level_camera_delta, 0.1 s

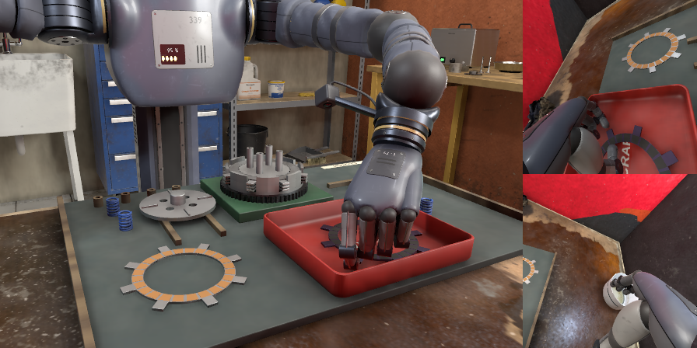R -341 -29 505, 0 100 0, 1 0 -100, 96, tips 15 -12 123, 21 106 124, 4 106 125, -13 107 122, -28 104 102. L 119 255 461, 0 100 5, 47 -4 88, 17, tips 16 -24 107, 17 -68 108, 6 -44 65, -10 -42 58, -21 -41 53. Camera 268, 1 31 95, 100 -2 0

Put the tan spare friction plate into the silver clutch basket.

R500500500 L500500500500500500502t500502500i499498500m500501507r500502503l500501503
